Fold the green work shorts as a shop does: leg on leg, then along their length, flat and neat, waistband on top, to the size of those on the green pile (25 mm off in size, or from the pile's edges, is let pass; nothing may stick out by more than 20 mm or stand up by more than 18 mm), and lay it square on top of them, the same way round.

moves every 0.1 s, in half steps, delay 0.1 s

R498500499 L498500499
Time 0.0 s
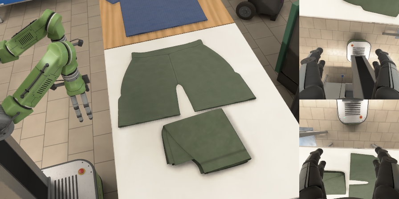C548 R408708436500600500478500598126t518426647i518574647m482574647r482426647e351673393 L384714495500600500522500402126t518574647i518426647m482426647r482574647e311674481

B502500500
B507502501
B515504502
B524506503
B531507504
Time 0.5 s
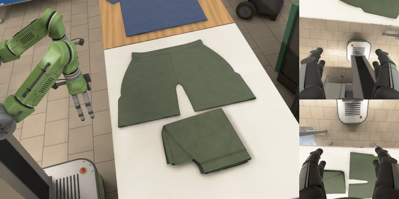C548 R412707438500600500477500597126t518426647i518574647m482574647r482426647e356673395 L387713497501600500523500403126t518574647i518426647m482426647r482574647e316674483

B538509505
B544510506
B550512506
B554513507
B559514507
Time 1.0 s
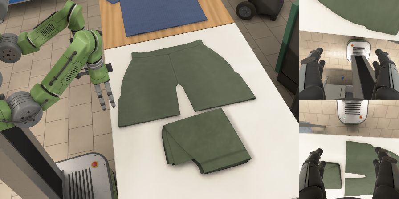C548 R434708451500600500475500597126t518426647i518574647m482574647r482426647e378673407 L408714509500600500525500403126t518574647i518426647m482426647r482574647e336674494

B561514508
L502500501 B563515508
B564516508
B565516508
B564515508
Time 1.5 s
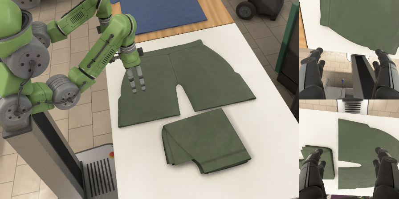C548 R463708470500600500473500596126t518426647i518574647m482574647r482426647e408673424 L435714527500600500527500404126t518574647i518426647m482426647r482574647e364674509

R498498499 B562514508
B559514507
B555513507
B550512506
B545510506
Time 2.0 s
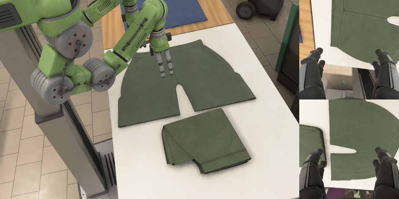C548 R489708487500600500470500595126t518426647i518574647m482574647r482426647e435673439 L460714544500600500530500405126t518574647i518426647m482426647r482574647e389674524

B539509505
B532508504
B524506503
B516504502
B509502501
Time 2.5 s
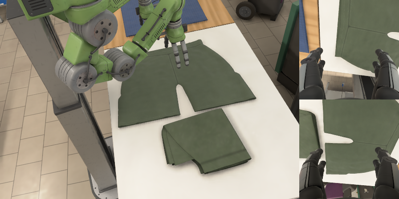C548 R503708497500600500469500595126t518426647i518574647m482574647r482426647e449673448 L473714553500600500531500405126t518574647i518426647m482426647r482574647e401674532

hold
hold
hold
hold
L502500501
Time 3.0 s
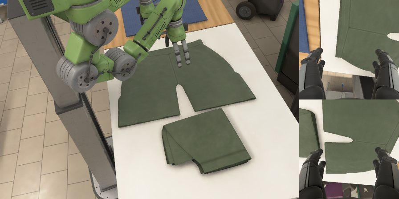C548 R502708497500600500469500595126t518426647i518574647m482574647r482426647e450673448 L473714553500600500531500405126t518574647i518426647m482426647r482574647e402674532

hold
hold
hold
hold
R496500498
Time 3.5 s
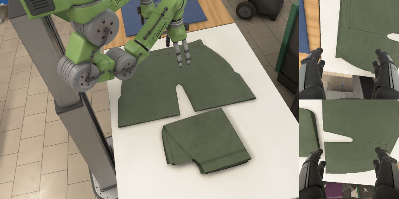C548 R503708497500600500469500595126t518426647i518574647m482574647r482426647e450673449 L473714553500600500531500405126t518574647i518426647m482426647r482574647e402674532

R498508499e500508500 L498506499e500508500
R498520499e500520500 L498520499e500522500
R500534500e500534500 L500536500e500536500
R498546499e500546500 L500546500e500546500
R498556499e500556500 L498556499e498552499
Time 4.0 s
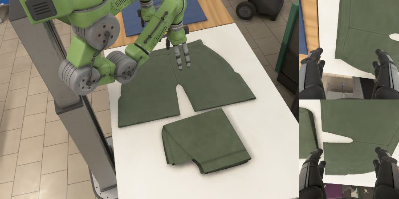C548 R503715497500600500469500595126t518426647i518574647m482574647r482426647e450679448 L473720553500600500531500405126t518574647i518426647m482426647r482574647e402680532

R498554499e500556500 L498554499e498552499
R498550499e500552500 L498550499e500550500
R498548499e500548500 L498548499e500550500
R498546499e500546500 L498546499e500548500
R498546499e500546500 L498544499e500546500
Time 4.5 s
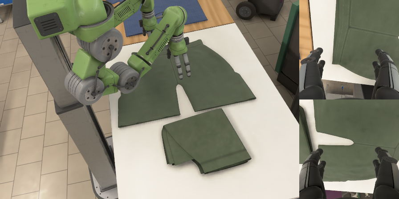C548 R503728497500600500469500595126t518426647i518574647m482574647r482426647e450693448 L473734553500600500531500405126t518574647i518426647m482426647r482574647e402693532

R499544497e500546500 L498544499e500546500
R499544497e500546500 L498544499e500546500
R498544499e500546500 L500544500e500546500
R498544499e500544500 L500544500e500544500
R498536499e500538500 L498538499e500540500
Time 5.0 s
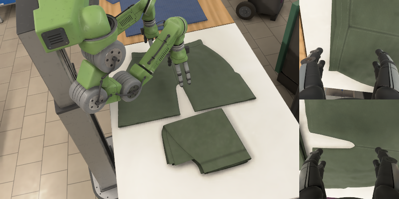C548 R503740497500600500469500595126t518426647i518574647m482574647r482426647e450705448 L473746553500600500531500405126t518574647i518426647m482426647r482574647e402705532

R500524500e501528503 L498524499e503530499
hold
R498502499e501504503 Le502504501
Re498498499
Re500500500 Le500502500
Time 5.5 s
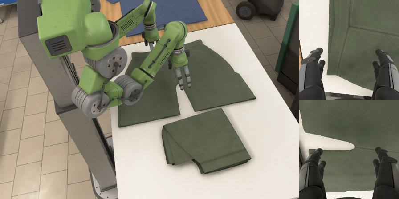C548 R503743497500600500469500595126t518426647i518574647m482574647r482426647e450708449 L473749553500600500531500405126t518574647i518426647m482426647r482574647e402709532

hold
R501500498500498500500t500501500i500499500m500499500r500501500 L501500498500498500500t500499500i500501500m500501500r500499500
R513496496500492500500t500505502i500492503m500492503r500508503 L510496503500492500500t500494502i500508503m500508503r500492503
R527494491500486500500t500502500i500498500m500498500r500502500 L519492507500486500500t500497500i500503500m500503500r500497500
R535492488500482500500t500506502i500491503m500491503r500509503 L528490512500482500500t500494502i500509503m500509503r500491503e535508511
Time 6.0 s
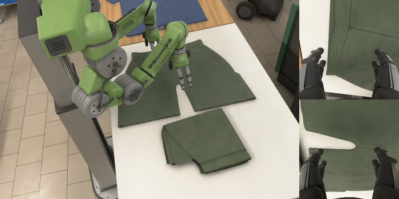C548 R506742496500600500464500593124t518429648i518569648m482569648r482431648e451707449 L475748554500600500536500407123t518570648i518431648m482431648r482569648e405709533

R540492487500478500500t500514503i500479504m500479504r500521504 L532488512500478500500t500486503i500522504m500522504r500478504e541512512
R546494485500476500500t500502499i500499498m500499498r500501498 L537490512500476500500t500498499i500501499m500501499r500499499e543508512
R550494485501474498500t500499498 L538490512500474500500t500498500i500503500m500503500r500497500e543498512
R553494484501472498500t500497497i500508496m500508496r500492496 L540492513500472500500t500488500i500517500m500517500r500483500
R554496482501470498500t500502499i500500498m500500498r500500498 L543492517501470498500t500500498i500497497m500497497r500503497
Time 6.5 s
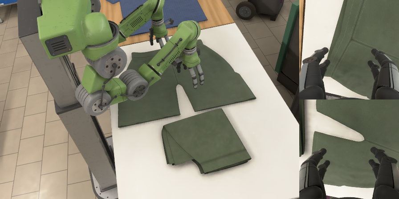C548 R518741493500600500445500583115t518434647i518565647m482565647r482435647e458704452 L485746557499600500555500417101t518561649i518443650m482443650r482557650e416710536

R556498481500470500500t500505499i500496499m500496499r500504499 L546494516501468498500t500500498i500494497m500494497r500506497
R561500481498468499500t500507500i500495500m500495500r500505500 L547494517501468498500t500502498i500493497m500493497r500507497
R563500482501466498500t500505500i500495500m500495500r500505500 L549494518500468500500t500497499
R563500480501466498500t500505500i500494500m500494500r500506500 L549496518500466500500t500494499i500502499m500502499r500498499
R564502478501466498500t500501500i500495500m500495500r500505500 L549498518501466498500i500503499m500503499r500497499
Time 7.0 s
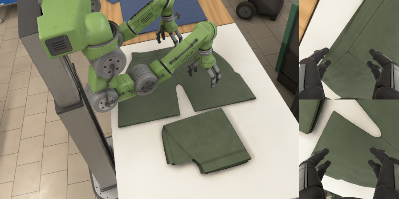C548 R534741488499600500423499564100t518442647i518558646m482558646r482442646e468701454 L497745562499600500577500436098t518557647i518442647m482442647r482558647e429709540

R564502478499464497500t500503500i500495500m500495500r500505500 L551498519501464498500t500496500i500504499m500504499r500496499
R564504478499464497500t500507500i500494500m500494500r500506500 L551498519501464498500i500505500m500505500r500495500
R566506479501466498500t500509500 L551500519501464498500t500496500i500505500m500505500r500495500
R565506481501466498500t500508500i500494500m500494500r500506500 L551502519501466498500t500493500i500506500m500506500r500494500
R563508480501466498500t500507500i500494500m500494500r500506500 L549502518501466498500t500496500i500505500m500505500r500495500
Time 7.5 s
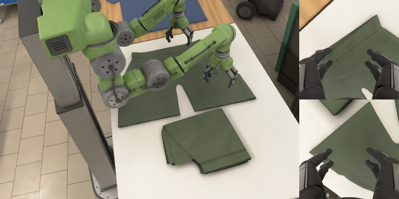C548 R551743483499600500407499537083t518452647i518550646m482550646r482450646e481697456 L511745567500600500593500463085t518550646i518449646m482449646r482551646e443710545

R562508479501466498500t500505500i500495500m500494500r500505500 L547504517501466498500t500493500i500505500m500505500r500495500
R559510480501468498500t500506500i500495500m500495500r500505500 L547504519501468498500t500493500i500506500m500506500r500494500
R556510481501468498500i500495500m500495500r500505500 L545506518500470500500t500493500
R555512483499470497500t500506500i500495500m500495500r500505500 L543506517500470500500t500494500i500505500m500505500r500495500
R553512484499472497500i500495500m500495500r500505500 L539508515501472498500i500505500m500505500r500495500
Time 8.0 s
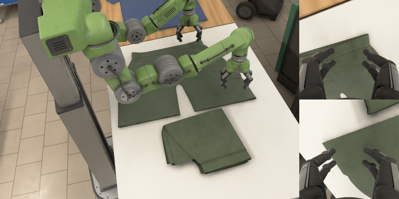C548 R567746478499600500400499509067t518460647i518543646m482542646r482457646e494694456 L524747571499600500600501491067t518540646i518456646m482456646r482544646e455711549

R548512484501474498500t500505500i500495500m500495500r500505500 L538508514501474498500t500496500i500505500m500505500r500495500
R543512486501476498500i500495500m500495500r500505500 L534508512501476498500t500496500i500505500m500505500r500495500
R540512487501478498500t500504500i500495500m500495500r500505500 L530508511501476498500t500495500i500505500m500505500r500495500
R537510489501480498500i500495500m500495500r500505500 L527508509501480498500i500505500m500505500r500495500
R529510490501484498500t500506499i500492499m500492499r500508499 L522506509501484498500t500499500i500502500m500502500r500498500
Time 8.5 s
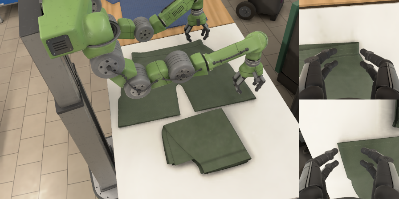C548 R579749475499600500401499488053t518466647i518536646m482535646r482464646e504690456 L533750575500600500599500512054t518534646i518464646m482464646r482536646e463712552

R514504494499490497500t500514497i500481496m500481496r500519496 L512504504t500491498i500513498m500513498r500487498
R502500496t500502500i500496500m500496500r500504500 L502500501501496498500t500499500i500502500m500502500r500498500
Rt500495501i500505501m500505501r500495501 Lt500494499i500509499m500509499r500491499
R496498498 L496496500500500500500t500504501i500496501m500496501r500504501
Rm500506501
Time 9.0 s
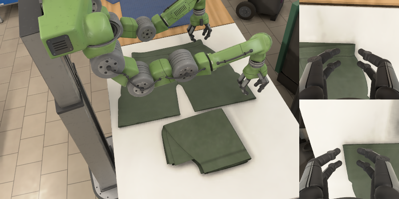C548 R581750474500600500401500483047t518468647i518531646m482531646r482469646e505689456 L535750575500600500599500516041t518529646i518472646m482472646r482529646e465712552

hold
hold
Lt500501500
R496496500 L496498500
L494498499
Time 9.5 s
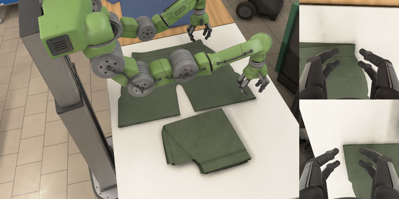C548 R581750474500600500401500483050t518467647i518533646m482533647r482467646e505689456 L535750575500600500599500516050t518533646i518467647m482467647r482533647e465712552

R496498500
hold
hold
R496500500 L498500499
R491510500 L493510496
R486520502 L487520494
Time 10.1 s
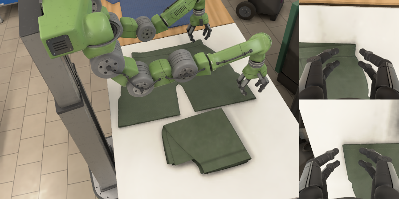C548 R580751474500600500401500484050t518467647i518533646m482533647r482467646e505690456 L534751575500600500599500516050t518533646i518467647m482467647r482533647e464713552

R482526505 L484528492
R484526505 L486528493
R484528505 L486528493
R484528505 L486526493
R487520503 L491520496
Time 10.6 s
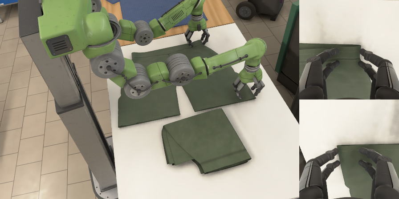C548 R577758475500600500401500484050t518467647i518533646m482533647r482467646e501695456 L531758573500600500599500516050t518533646i518467647m482467647r482533647e460718551

R493514501 L495514497
R498510499 L498510499
R498510499 L496514498
R498514499 L496518498
R498518499i500500501 L496522498
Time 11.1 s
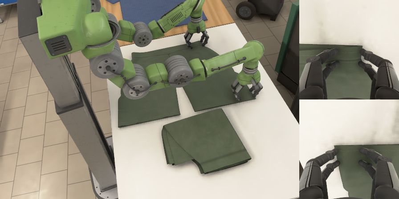C548 R576760475500600500401500483050t518467647i518533646m482533646r482467646e501696456 L531760573500600500599500516050t518533646i518467646m482467646r482533646e460718551

Li500500501m500500501
hold
R500518500m500501501
Rr500500501 Li500500502
Lr500500501
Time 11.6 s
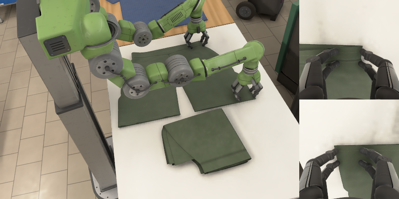C548 R576760475500600500401500484050t518467647i518533646m482533646r482467647e502696456 L531760573500600500599500516050t518533646i518467646m482467646r482533646e461718551

Rm500501502r500500501
R498512499 L496514498
R498506499t500502500i500498501m500498501r500502500 L496508498t500498500i500502501m500502501r500498501
R498506499t500505499i500493499m500493499r500508498 L498506499t500494499i500508499m500508499r500492499
Rt500514497i500480495m500480495r500520495 Lt500484496i500523494m500523494r500477494
Rt500521494i500470490m500470490r500530490 Lt500475492i500535487m500535487r500465487
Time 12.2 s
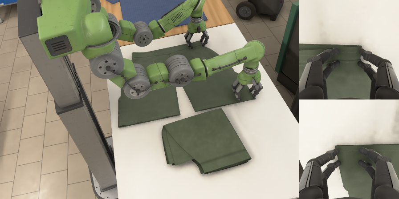C548 R576760475500600500401500483038t518473646i518527645m482527645r482475645e502696456 L531760573499600500599501516036t518526645i518474645m482474645r482525645e461718551

Rt500514496i500480494m500480494r500519494 Lt500483495i500525492m500525492r500476492
Rt500506499i500493499m500493499r500507499 L496500500t500493500i500508499m500508499r500491499
Rt500500502i500502503m500501503r500498503 Lt500500502i500499503m500501502r500499502
Rt500498503i500504504m500503503r500496504 Lt500501503i500497504m500499503r500501503
Ri500504503r500496503 Li500497503m500498502r500502502
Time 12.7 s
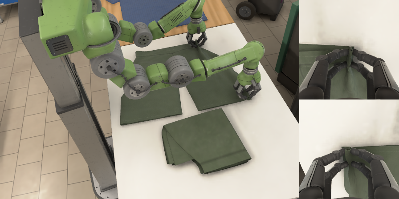C548 R576760475500600500401500483011t518485644i518512643m482512643r482489643e501697456 L531760573500600500599500516006t518513644i518491642m482490643r482510643e460719550

Rt500496501i500506502m500506502r500494502 Lt500504502i500494503m500495502r500505502
Rt500491502i500511503m500511503r500489503 Lt500510502i500487503m500488503r500511503
Rt500488502i500514503m500514503r500486503 Lt500513502i500483503m500484503r500515503
Rt500489501i500513502m500513502r500487502 Lt500512501i500484502m500485502r500515502
Rt500493501i500512502m500511502r500489501 Lt500508500i500486501m500487501r500513501
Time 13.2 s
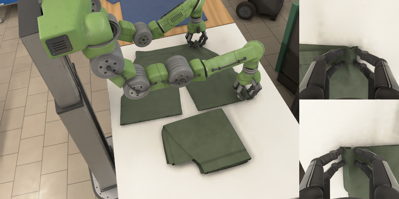C548 R576760475501600500401500483033t518473647i518523646m482523646r482476647e501696456 L531760573500600500599500516032t518526647i518478646m482477646r482523646e460718550

Rt500498500i500510501m500509501r500494500 Li500489501m500490501r500510501
Ri500508501m500507501r500499500 Lt500501500i500491501m500492501r500507501
Rt500501500m500506501 Lt500499500i500497501m500498501r500502500
Ri500500501m500501501 Lt500489497i500514497m500514497r500485496
Rt500512497i500483496m500483496r500517495 Lt500479493i500530490m500530490r500470489
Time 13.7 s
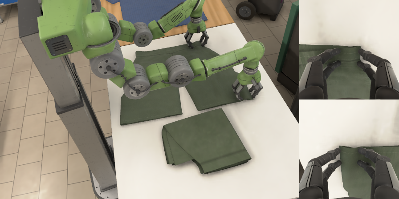C548 R576760475500600500401500483042t518472647i518530646m482529646r482471647e501696456 L531760573500600500599500516038t518527646i518472645m482473646r482527645e460718551

Rt500523492i500467488m500467488r500533487 Lt500471488i500542480m500542480r500458480
Rt500529487i500459480m500459480r500540480 Lt500479492i500529487m500529486r500471487
Rt500518493i500476490m500476490r500523490 Lt500491498i500512497m500514495r500485496
Rt500505500i500492499m500489498r500508499 Lt500497501i500505501m500507500r500493500
Rt500501502i500498502m500495501r500502502 Lt500499502i500502502m500504501r500497501
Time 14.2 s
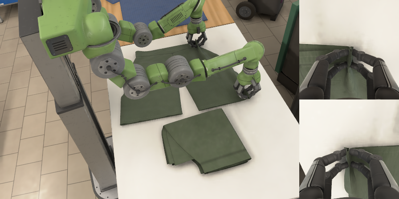C548 R576760475500600500401500483001t518490642i518507641m482509642r482493641e501696456 L531760573500600500599500516003t518512643i518493641m482491642r482509642e460719550

Rt500500501i500499501m500497500r500501501 Lt500499501i500500502m500503501r500498501
Rt500498502i500503502m500501501r500498502 Lt500502501i500497502m500499501r500501501
Rt500493502i500510503m500508502r500491503 Lt500506501i500490502m500492502r500508502
Rt500489503i500515504m500513503r500487504 Lt500510502i500486503m500487503r500512503
Rt500490502i500514503m500513503r500487503 Lt500509502i500486503m500487503r500512503
Rt500492502i500512503m500512503r500489503 Lt500507502i500488503m500488503r500511503
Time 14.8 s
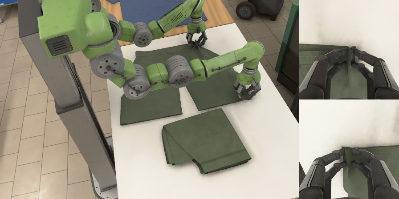C548 R576760475500600500401500483019t518481646i518516645m482516645r482483645e501696456 L531760573500600500599500516020t518520646i518484645m482484645r482517645e460719550

Rt500496501i500510503m500509503r500492502 Lt500504501i500490502m500490502r500509502
Rt500499500i500509502m500508502r500494501 Li500492502
Rt500501500r500500499 Lt500500499m500494501
R496506500r500503499 Lt500499500m500495501r500504501
Ri500501500m500501500r500502499 Li500499500m500499500r500501500
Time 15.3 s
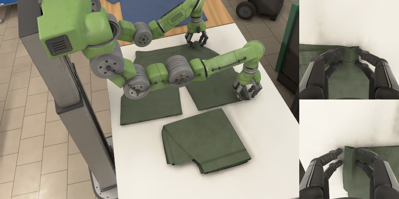C548 R576760475500600500401500483033t518476647i518525646m482525647r482474647e501696456 L531759573500600500599500516033t518525647i518476646m482475646r482524647e460718551

Rt500508497i500488497m500488497r500512497 Lt500488496i500515495m500516495r500484495
Rt500503499i500498500m500498500r500502500 Lt500477490i500531486m500532486r500468486
Rt500504499i500496499m500495499r500505499 Lt500471486i500540479m500540479r500460478
Rt500511497i500486496m500486496r500515495 Lt500482492i500525488m500526488r500474487
Rt500515495i500481493m500481493r500520492 Lt500490497i500515495m500516494r500484494
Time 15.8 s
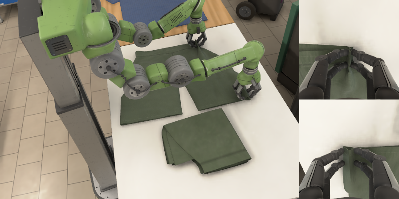C548 R576760475500600500401500483021t518482645i518519645m482519645r482481645e501696456 L531760573500600500599500516002t519510642i518492641m482491641r482509641e460719550

Rt500520491i500472487m500472487r500528486 Lt500492498i500512496m500513496r500486496
Rt500515493i500480490m500479489r500520490 Lt500493498i500509497m500510496r500489496
Rt500508498i500489496m500487495r500512496 Lt500496499i500505499m500506498r500493498
Rt500509497i500487495m500485494r500513495 Lt500493498i500508498m500509497r500490497
Rm500485494r500513495 Lt500494498r500491497
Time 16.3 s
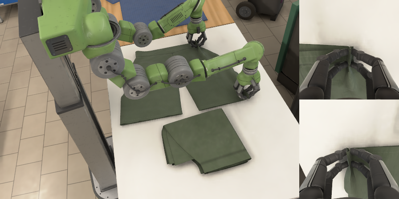C548 R576760475500600500401500483001t518492643i518509643m482510643r482492642e501697456 L531760573500600500599500516003t519511644i518492643m482491643r482509644e460719550

Rt500517491i500476487m500474486r500523487 Lt500486494i500518492m500519492r500481491
Rt500518491i500475487r500524487 Lt500480490i500525486m500526486r500473485
Rt500521488i500471482m500469481r500529482 Lt500476487i500530481m500531480r500468480
Rt500522487i500469480m500467480r500530481 Lt500476486i500532479m500533479r500466478
Rt500523487r500531481 Lt500476486
Ri500468480 Li500533479
Rm500467479r500531480
Ri500468479m500466478
Rt500523486r500532479
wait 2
R496490498 L496498500
R494480499 L496492500
R492470498501500498500 L496486500
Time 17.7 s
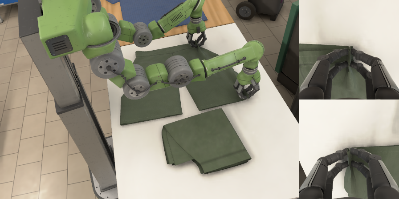C548 R576759475500600500401500484000t518493644i518509643m482510644r482493643e500696456 L531760573500600500599500516001t519509644i518492643m482492643r482509644e460719550

R492462498 L494480499
R487454498501500498500 L492474498t500476486
R484448496499500497500 L490468497
R479442496502500492500 L489466499
R476438495502500487500 L487466498
